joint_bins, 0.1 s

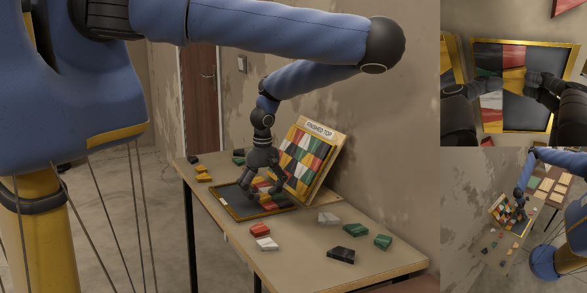R joints 79 48 -112 124 -68 -23 3, 518 -235 37, 0 0 -100, -94 34 0, 35, tips 0 -30 159, 15 28 160, -15 28 161. Torso joints 842. Base. Camera -412 -1162 669, 60 73 -33, 76 -64 -4

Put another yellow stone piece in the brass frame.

127 128 128 127 129 128 127 34 128 128 128 128 128 128 128 128 128 128 128 128 128
